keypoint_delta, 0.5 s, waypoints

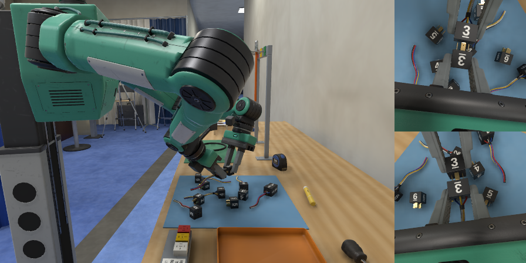R 61 315 819, 55 72 43, 62 -1 -78, 29. L 105 311 855, -32 91 -27, -64 0 77, 27. Base. Camera 415, -1 21 98, 100 2 0

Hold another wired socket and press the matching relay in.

R501500501519499477482500523 L496499497517501479483501520 B500500500
